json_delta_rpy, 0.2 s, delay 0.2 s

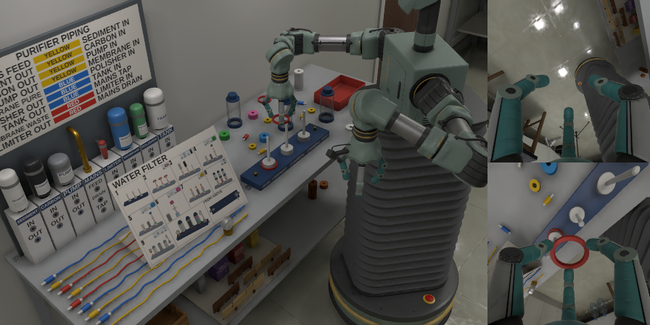R 470 -107 1017, 1 1 -100, -82 57 0, 59, tips 0 -36 147, 34 19 147, -32 19 146. L 341 428 1125, 1 0 -100, 64 -77 1, 69, tips 0 43 147, 37 -21 147, -37 -21 147. Base. Camera 710 1455 2017, -5 -79 -60, -99 11 -6

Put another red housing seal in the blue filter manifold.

{"right": {"position": {"x": 1.4, "y": 1.0, "z": -0.6}, "rotation": {"roll": -0.1, "pitch": 0.1, "yaw": 0.0}, "grip": 0.31}, "left": {"position": {"x": 1.5, "y": 1.1, "z": -0.9}, "rotation": {"roll": -0.1, "pitch": 0.1, "yaw": 0.0}}, "base": {"forward": -3.5, "left": -2.1, "turn_left": -0.4}}
